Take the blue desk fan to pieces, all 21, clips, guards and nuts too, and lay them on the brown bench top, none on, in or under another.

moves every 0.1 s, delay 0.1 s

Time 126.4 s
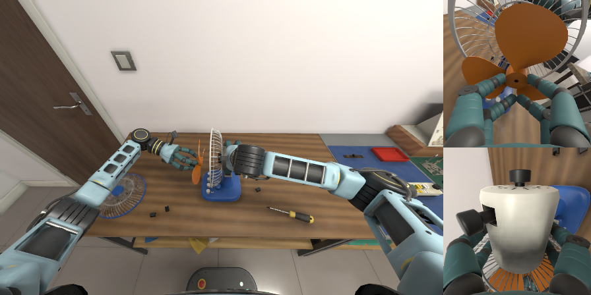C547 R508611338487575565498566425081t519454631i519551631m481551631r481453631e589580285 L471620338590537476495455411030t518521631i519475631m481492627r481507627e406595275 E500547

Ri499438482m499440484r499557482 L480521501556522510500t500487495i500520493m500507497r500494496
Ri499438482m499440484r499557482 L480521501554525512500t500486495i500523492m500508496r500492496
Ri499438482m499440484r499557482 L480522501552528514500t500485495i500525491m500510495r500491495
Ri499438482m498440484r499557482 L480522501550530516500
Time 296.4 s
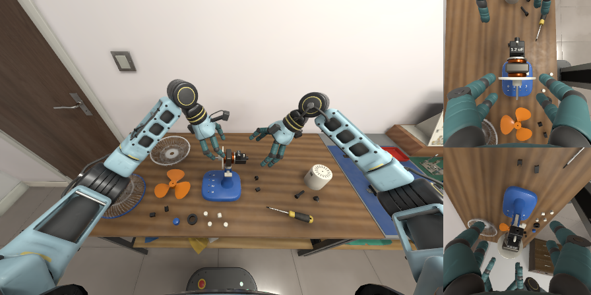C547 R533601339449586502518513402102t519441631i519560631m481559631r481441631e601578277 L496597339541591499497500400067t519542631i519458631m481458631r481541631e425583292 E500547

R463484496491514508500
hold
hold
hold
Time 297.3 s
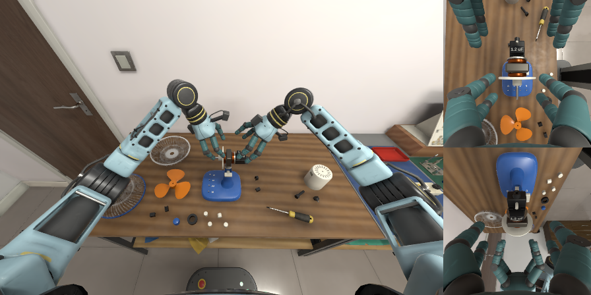C547 R518595339440580502496500400102t519441631i519560631m481559631r481441631e595580281 L496597339541591499497500400067t519542631i519458631m481458631r481541631e425583292 E500547

R494507499t500513500i500488500m500489500r500512500 L505511499
R490515500e491509502 L510522499
R487520500t500512500i500488500m500489500r500512500 L513530499
R488519500t500512500i500488500m500489500r500512500 L513530499
R490515499500500500500t500512500i500488500m500489500r500512500 L510523499500499500500
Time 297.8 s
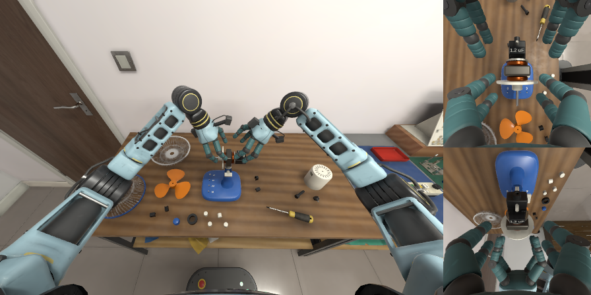C547 R516599339440580502497500400079t519453631i519549631m481550631r481452631e593582281 L498603339541591499496500400067t519542631i519458631m481458631r481541631e426585292 E500547

R492511498t500512500i500488500m500489500r500512500 L507516498
R495507498t500510500i500488500m500489500r500512500 L503508498
Rt500505500i500494500m500489500r500505500
Rt500503500i500495500m500495500r500505500
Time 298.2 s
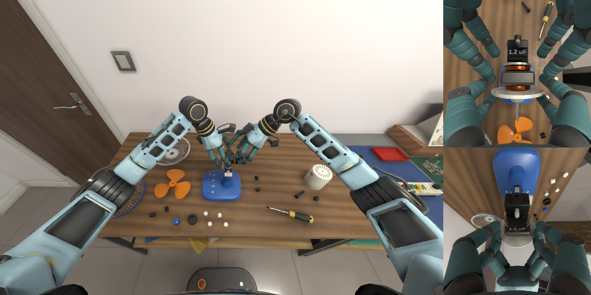C547 R513603339440580502497500400052t519468631i519535631m481537632r481465631e592584281 L501609339541591499497500400067t519542631i519458631m481458631r481541631e428588290 E500547

Ri500496500m500495500r500504500
Rt500506499i500491498m500492498r500509498
Rt500501500i500499500m500498500r500501500
Rt500511498i500484496m500483496r500516496 Lt500487500i500512500m500512500r500488500
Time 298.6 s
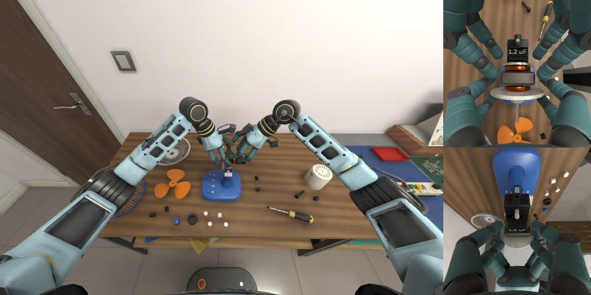C547 R513604339440580502497500400042t519471631i519529631m481529631r481471631e592584281 L501610339541591499497500400067t519542631i519458631m481458631r481541631e428588290 E500547

Rt500509500i500491500m500491500r500509500
Rt500511501i500490501m500489501r500511501 Lt500488500i500512500m500512500r500489500
Rt500505499i500491498m500492498r500507498 Lt500498500i500504499m500505499r500496499
Rt500520490i500469484m500471484r500528485 Lt500482495i500527492m500526492r500474492
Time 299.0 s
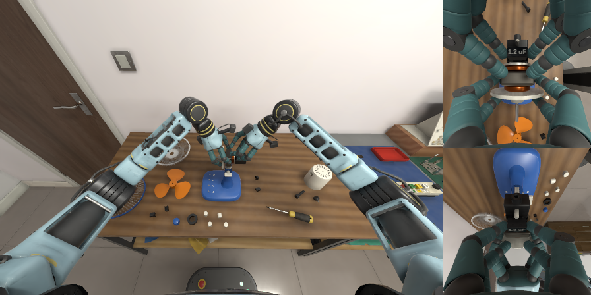C547 R513603339440580502497500400025t519479631i519521631m481518630r481482630e592584281 L501610339541591499497500400049t519532631i519467631m481469631r481531631e428588290 E500547

Rt500532479i500453464m500458466r500541467 Lt500467487i500548476m500544477r500455477
Rt500534478i500452460m500463467r500537468 Lt500460481i500555465m500547468r500452467
R500499499t500537477i500450458m500466470r500535470 Lt500464484i500551470m500533479r500466478
R500498499 Lt499469488i500547476m500529484r500472484
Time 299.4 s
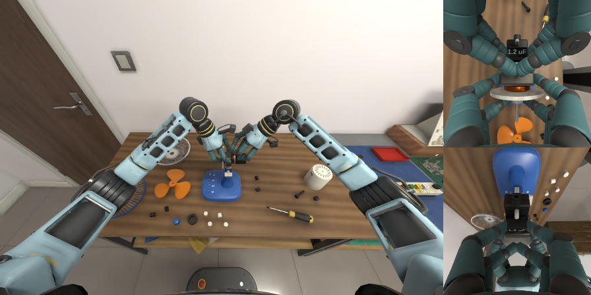C547 R513604339440580502497500400022t519481629i519519630m481504625r481495625e592584281 L501610339541591499497500400045t519530630i519469631m481484627r481516628e428588290 E500547

R500497499 L500501499t499472489i500543479m500525487r500476487
R501495499t500536478m500466469 Lt500474491i500541482m500522489r500478489
R501492499 Lt500475492i500539484m500521491r500480491
R501490499 L500501499i500538484m500520491r500481491
R501489499
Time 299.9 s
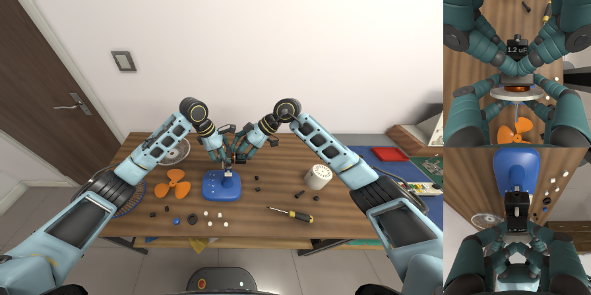C547 R513602339440580502497500400021t519481629i519519630m481504625r481495625e592583282 L501610339541591499497500400045t519531630i519469631m481483628r481516628e428588290 E500547

R500490499
R500493499
hold
Lt500476493i500538485m500519491r500482492
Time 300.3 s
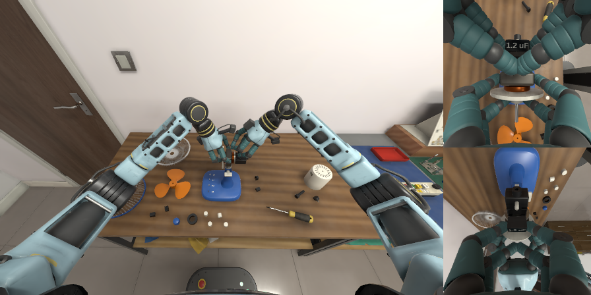C547 R513599339440580502497500400021t519481629i519519630m481504625r481495625e592582282 L501610339541591499497500400045t519531630i519469631m481483628r481516628e428588290 E500547

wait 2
R510494498
R519491494500501500500
R524496477500505500500
R522508458500509500500
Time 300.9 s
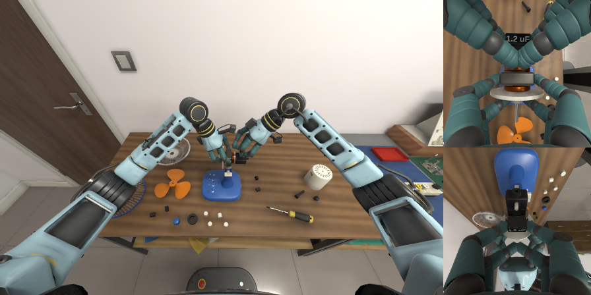C547 R516598339440580503496500400021t519481629i519519630m481504625r481495625e594581281 L501610339541591499497500400045t519531630i519469631m481483628r481516628e428588290 E500547

R517524447500510500500
R512538447499508500500
R507551454499505500500 L500497499
R503561460 L500494499
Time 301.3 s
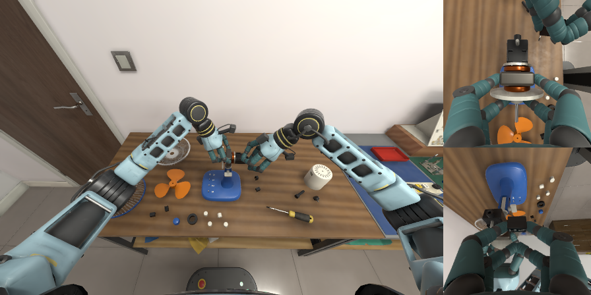C547 R522604325441580509486501401021t519481629i519519630m481504625r481495625e606584268 L501610340541591499497500400045t519531630i519469631m481483628r481516628e428588291 E500547

R501566464499502500500 L500493500500495500500
R501567465 L500493500500490499500
R501566464 L499494499500484499500
R501566464500501499500 L498495499500480499500
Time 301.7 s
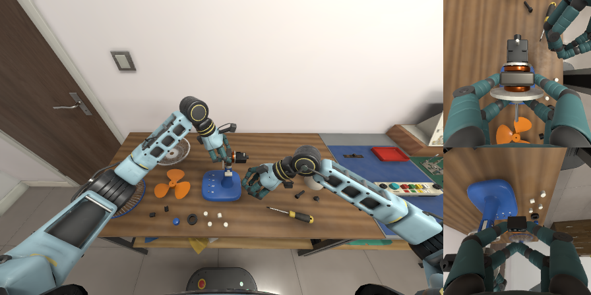C547 R523625312440580510483500401021t519481629i519519630m481504625r481495625e611587254 L501609339540591501502500400045t519531630i519469631m481483628r481516628e428588290 E500547

R501566465t500536479i500450457r500534469 L498496499500477499500
R501565468500502499500 L499496500501475500500
R501559476500501500500 L499496500501473500500
R500551484 L499497500500471500500
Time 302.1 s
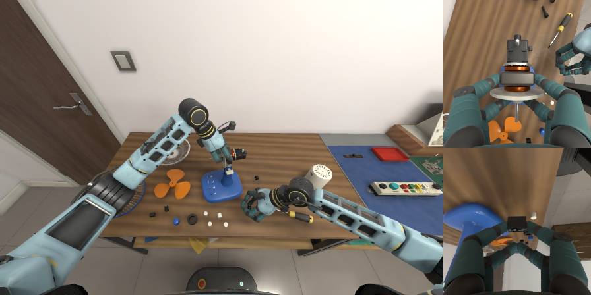C547 R523645303441580511482500402021t519481629i519519630m481504625r481495625e612590246 L501609340540591509523500403045t519531630i519469631m481483628r481516628e427590289 E500547

R500536492 L498496500500470499500
R499523495 L498494500500470499500
L498494499501471499500
L498494499501472500500
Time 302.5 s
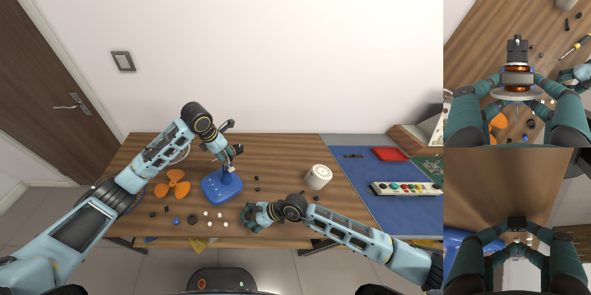C547 R523662298440580511481500402021t519481629i519519630m481504625r481495625e610594243 L501609341533591523557500418045t519531630i519469631m481483628r481516628e428592287 E500547

L498495499501474500500i500537485m500518492r500483492
R500500499 L498496499501476500500e507501500
L498497499501479499500e506500500
L498497499500483499500
